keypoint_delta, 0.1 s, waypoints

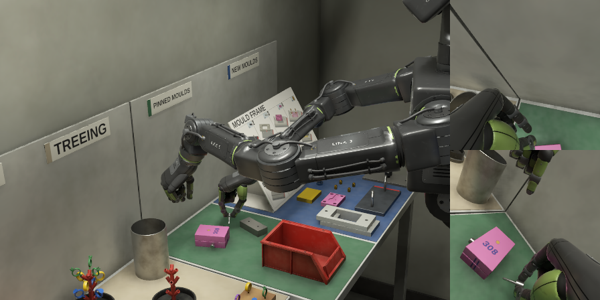R -18 793 1522, -15 99 -1, -99 -15 3, 0, tips 15 36 124, 17 57 125, 7 45 63, -10 42 56, -22 42 51. L -133 700 1444, 25 91 32, 95 -29 9, 0, tips 15 -37 125, 16 -56 126, 6 -43 74, -10 -40 66, -21 -39 59. Base. Camera 847, -1 37 93, 100 4 0

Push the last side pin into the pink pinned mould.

R491507515509498467500498472t501510497i502489496m500500500r500500500l500500500 L500501500500499499500499499t500500500i499500500m500500500r500500500l500500500 B500500500
